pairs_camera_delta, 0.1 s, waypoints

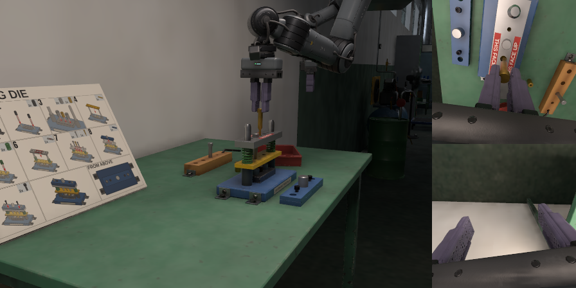R 415 -244 1855, 0 98 18, -27 17 -95, 94. L 113 -94 1071, -1 98 18, -88 -9 46, 16. Base. Camera 1160, 0 -98 -18

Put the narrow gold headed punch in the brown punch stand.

R: position x=+0 y=+0 z=+0 | L: position x=-33 y=-33 z=+35 rotation rx=+0.3 ry=+0.2 rz=-0.5 grip=-16 | base forward=+0 left=-1 turn_left=+0.0
